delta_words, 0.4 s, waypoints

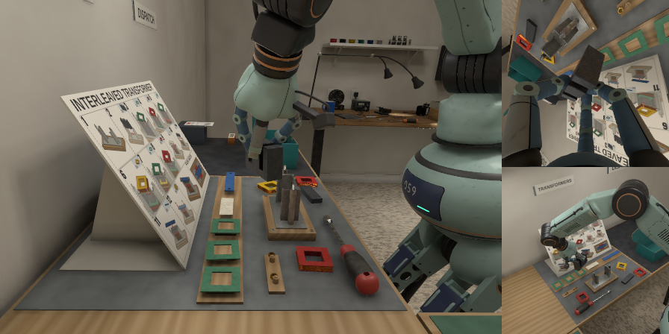R 12 128 496, -12 85 50, -92 10 -38, 15, tips 0 -33 145, 5 5 146, -4 5 145. Base. Camera 311, 1 31 95, 100 -3 0

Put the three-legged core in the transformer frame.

R right 42 up 6 away 68 cw 21 open 15t500531486i466479465m533479465 B500500500
